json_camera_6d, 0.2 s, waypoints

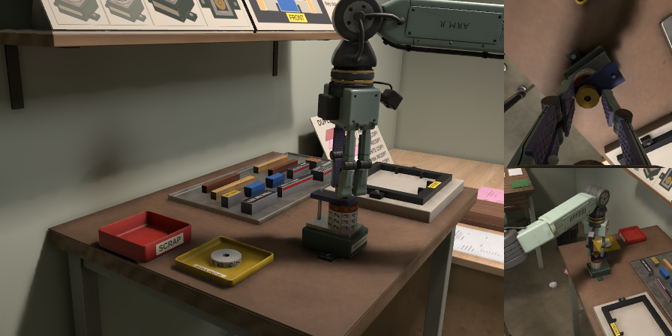R 146 19 789, -2 96 28, -32 -27 91, 35. Camera 348, 1 -96 -27
{"arm": {"position": [0.146, 0.019, 0.789], "rotation": [-0.947, 0.074, -0.311, -0.320, -0.266, 0.910], "gripper": 0.035}}

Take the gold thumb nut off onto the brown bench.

{"arm": {"position": [0.146, 0.019, 0.789], "rotation": [-0.970, 0.051, -0.236, -0.241, -0.269, 0.933], "gripper": 0.000}}
